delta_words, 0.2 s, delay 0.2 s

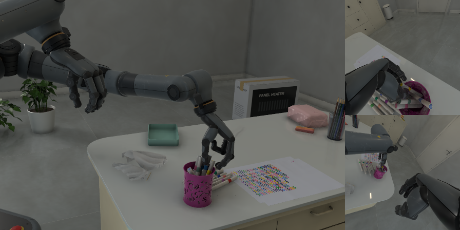R -198 258 816, 0 100 0, 94 0 -34, 31, tips 17 23 123, 26 71 124, 6 70 125, -15 71 121. L 126 441 889, -26 92 -29, -96 -26 3, 21, tips 17 -28 124, 25 -66 125, 6 -65 124, -13 -40 67. Camera 557, 1 33 95, 100 -3 0

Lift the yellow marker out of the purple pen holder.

R right 0 open 1t500500500i500500500m500500500r500500500 L down 1 close 10t500494500i500505500m500505501r500500500
